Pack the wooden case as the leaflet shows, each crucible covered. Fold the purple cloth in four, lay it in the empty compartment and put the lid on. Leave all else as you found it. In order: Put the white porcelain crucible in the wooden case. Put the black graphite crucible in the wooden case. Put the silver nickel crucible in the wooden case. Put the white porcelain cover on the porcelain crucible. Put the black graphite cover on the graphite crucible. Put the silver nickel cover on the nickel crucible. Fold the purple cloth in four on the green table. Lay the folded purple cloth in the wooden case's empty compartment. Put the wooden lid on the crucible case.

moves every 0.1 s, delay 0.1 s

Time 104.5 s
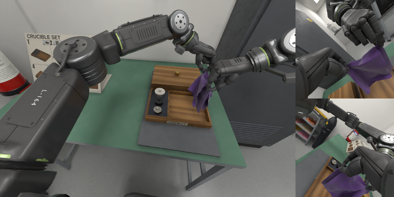C545 R552564326474596504405474517000t513533603i514545604m506538552r491536547l482535543e621543260 L556564352526597497404526510000t513464603i513452604m506462552r492464547l482465543e460537318

B513465500
B510472499
B507480500
B504490500
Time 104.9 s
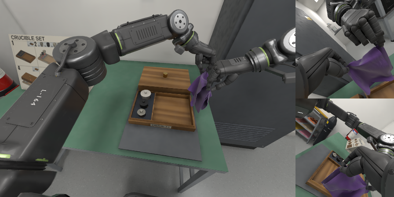C545 R552564326474596504405474517000t513533603i514545604m506538552r491536547l482535543e621543260 L555564352526597497404526510000t513464603i513452604m506462552r492464547l482465543e459537318

hold
hold
hold
hold
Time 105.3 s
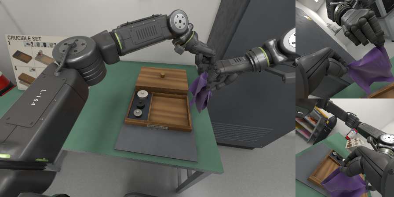C545 R552564326474597505405474516000t513533603i514545604m506538552r491536547l482535543e622543260 L556564352526597497404526510000t513464603i513452604m506462552r492464547l482465543e460537319

L501500499
hold
hold
hold
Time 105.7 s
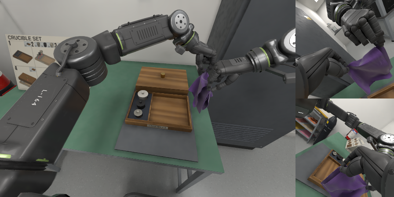C545 R552564326474596504405474517000t513533603i514545604m506538552r491536547l482535543e622544260 L556564352526597497404526510000t513464603i513452604m506462552r492464547l482465543e460537319

hold
hold
hold
hold
